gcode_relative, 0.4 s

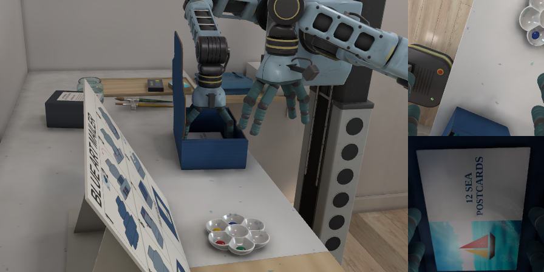R 361 174 40, 0 1 -100, -100 10 0, 103, tips 19 -60 133, 19 59 132, -19 59 132, -19 -62 131. L 295 440 178, -1 3 -100, 94 34 0, 112, tips 18 66 131, 19 -66 131, -19 -66 131, -19 67 131. Base. Camera 646 1229 486, -24 -89 -38, -97 24 5

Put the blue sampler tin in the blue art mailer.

T1 G91 G1 X-11.4 Y-38.5 Z66.0 A0.0 B0.0 C0.0 S111.4
T1 M100 (thumb) 0.0 -4.3 -1.1
T1 M100 (index) 0.0 7.7 -0.6
T1 M100 (middle) 0.0 6.1 -0.1
T1 M100 (ring) 0.0 -3.7 -0.1
T2 G91 G1 X0.0 Y0.3 Z-0.1 A0.0 B0.0 C0.0 S111.5
